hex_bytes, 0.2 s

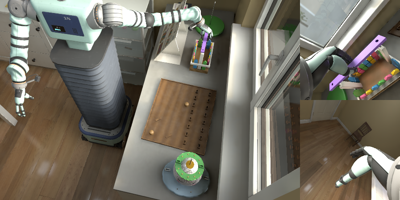R -640 1066 622, 0 100 0, -22 0 -98, 81, tips 13 -10 103, 18 89 104, 3 90 105. L 325 1192 1185, 2 100 0, -96 2 28, 17, tips 13 -26 105, 17 -55 106, 4 -56 105. Base. Camera 1405, -2 85 52, 100 3 0

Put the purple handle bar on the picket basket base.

8008008008008008000008008008008008008008008008008027FE83B800800800F9D800800800800800800800800800800800800
